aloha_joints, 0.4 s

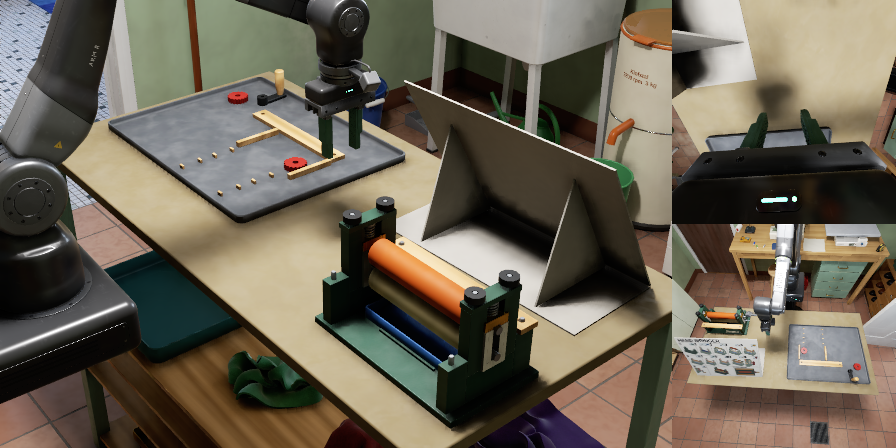R joints 3 37 80 0 64 86, 574 -95 166, 0 -1 -100, -100 -2 0, 47. Torso joints 499. Base. Camera -288 -1275 890, 50 70 -51, 81 -59 -1
[0.056, 0.639, 1.391, -0.007, 1.109, 1.494, 0.43, 0.499, 0.000, 0.000, 0.000]

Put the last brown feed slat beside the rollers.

[-0.121, 0.718, 1.341, -0.005, 1.082, 1.669, 0.43, 0.499, 0.000, 0.000, 0.000]
